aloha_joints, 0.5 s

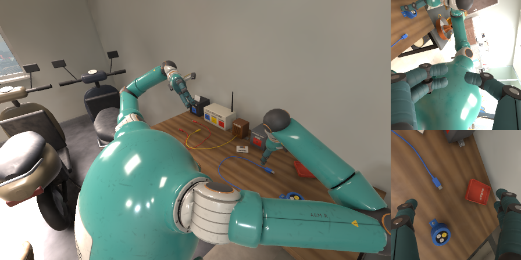R joints 80 66 -31 134 -109 102 -82, 469 -173 148, 51 9 -86, 81 -39 44, 126, tips 0 -75 146, 12 74 147, -12 74 147. L joints 56 92 4 130 -15 59 -64, 264 107 353, -23 -92 -31, -39 -20 90, 24, tips 0 21 130, 12 -20 131, -12 -20 131. Torso joints 422. Base. Camera -81 -408 622, 48 69 -55, 78 -61 -8
[0.982, 1.602, 0.067, 2.267, -0.257, 1.033, -1.119, 0.19, 0.000, 0.021, 0.130, 0.012, -0.020, 0.131, -0.012, -0.020, 0.131, 1.403, 1.156, -0.549, 2.339, -1.898, 1.774, -1.431, 1.00, 0.000, -0.075, 0.146, 0.012, 0.074, 0.147, -0.012, 0.074, 0.147, 0.422, 0.000, 0.000, 0.000]

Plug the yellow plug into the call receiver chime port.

[1.028, 1.753, -0.389, 2.237, 0.165, 0.701, -0.926, 0.19, 0.000, 0.021, 0.130, 0.012, -0.020, 0.131, -0.012, -0.020, 0.131, 1.414, 1.157, -0.543, 2.340, -1.890, 1.780, -1.429, 1.00, 0.000, -0.075, 0.146, 0.012, 0.074, 0.147, -0.012, 0.074, 0.147, 0.420, 0.000, 0.000, 0.000]
